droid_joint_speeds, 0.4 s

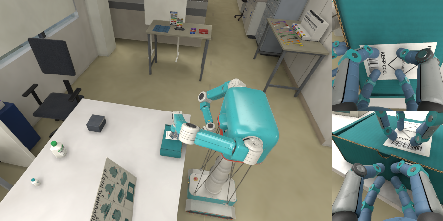R joints 38 29 -96 118 -40 -76 -133, 348 -21 932, 85 42 -32, 12 -74 -66, 19, tips 0 -16 123, 16 0 123, 0 16 123, -16 0 123. L joints 98 14 -105 79 104 -59 -57, 429 -20 970, 0 0 -100, 71 70 0, 41, tips 0 27 123, 27 0 123, 0 -27 123, -26 0 123. Torso joints 567. Base. Camera 398 835 2097, 9 -70 -71, -99 -15 2

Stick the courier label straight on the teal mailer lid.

[0.00, 0.00, 0.00, 0.02, 0.01, -0.01, -0.01, 0.85, 0.000, 0.000, 0.000, 0.000, 0.000, 0.000, 0.000, 0.000, 0.000, 0.000, 0.000, 0.000, 0.07, 0.01, -0.05, 0.15, 0.01, 0.07, 0.12, 0.68, 0.000, 0.000, 0.000, 0.000, 0.000, 0.000, 0.000, 0.000, 0.000, 0.000, 0.000, 0.000, -0.005, 0.000, 0.000, 0.000]
